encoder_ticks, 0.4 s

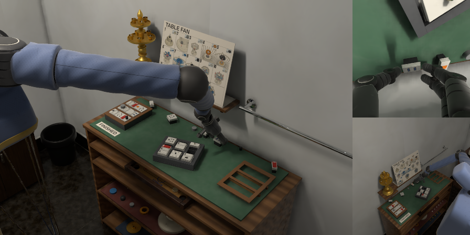R joints 80 50 -120 83 -24 -20 45, 916 -461 56, 53 -1 -85, 24 96 14, 49, tips 0 -36 176, 15 36 178, -15 36 178. Torso joints 915. Base. Camera -387 -1335 1238, 62 55 -56, 66 -75 -1
2957,2619,684,2993,1771,1825,2555,49,0,-36,176,15,36,178,-15,36,178,915,0,0,2048

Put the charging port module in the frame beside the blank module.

2952,2614,682,2985,1777,1826,2554,51,0,-38,176,15,36,178,-15,36,178,916,0,0,2048
